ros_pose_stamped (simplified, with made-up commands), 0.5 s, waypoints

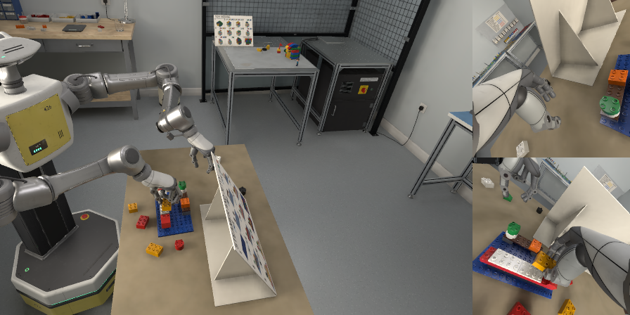R 669 -13 103, 2 0 -100, 87 50 2, 25, tips 15 31 134, 25 73 135, 6 72 135, -11 46 60. L 699 218 102, 0 0 -100, -100 0 0, 43, tips 14 -21 134, 25 -80 135, 7 -81 136, -11 -43 71. Base. Camera 1134 -664 884, -25 76 -59, 93 36 7
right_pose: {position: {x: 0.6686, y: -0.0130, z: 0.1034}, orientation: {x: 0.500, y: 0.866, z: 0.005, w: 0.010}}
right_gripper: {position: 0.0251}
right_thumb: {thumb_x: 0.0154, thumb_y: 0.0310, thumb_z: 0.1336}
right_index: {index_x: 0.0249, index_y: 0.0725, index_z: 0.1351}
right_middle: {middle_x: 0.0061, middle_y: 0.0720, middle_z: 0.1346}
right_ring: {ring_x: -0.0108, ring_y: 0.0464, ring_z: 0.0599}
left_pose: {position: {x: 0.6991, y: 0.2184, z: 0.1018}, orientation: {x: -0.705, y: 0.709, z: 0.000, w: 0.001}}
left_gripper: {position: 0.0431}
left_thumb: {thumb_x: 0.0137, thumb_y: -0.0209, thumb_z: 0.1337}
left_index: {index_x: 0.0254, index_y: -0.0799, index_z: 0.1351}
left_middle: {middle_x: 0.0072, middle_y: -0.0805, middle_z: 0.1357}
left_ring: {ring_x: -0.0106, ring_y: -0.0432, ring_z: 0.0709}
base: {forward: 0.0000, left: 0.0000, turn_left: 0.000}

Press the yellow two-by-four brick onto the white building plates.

right_pose: {position: {x: 0.6208, y: 0.0342, z: 0.0866}, orientation: {x: 0.442, y: 0.897, z: 0.006, w: 0.002}}
right_gripper: {position: 0.0101}
right_thumb: {thumb_x: 0.0184, thumb_y: 0.0720, thumb_z: 0.1146}
right_index: {index_x: 0.0224, index_y: 0.0514, index_z: 0.1280}
right_middle: {middle_x: 0.0055, middle_y: 0.0512, middle_z: 0.1256}
right_ring: {ring_x: -0.0108, ring_y: 0.0465, ring_z: 0.0598}
left_pose: {position: {x: 0.6990, y: 0.2185, z: 0.1018}, orientation: {x: -0.706, y: 0.709, z: 0.001, w: 0.001}}
left_gripper: {position: 0.0429}
left_thumb: {thumb_x: 0.0135, thumb_y: -0.0206, thumb_z: 0.1342}
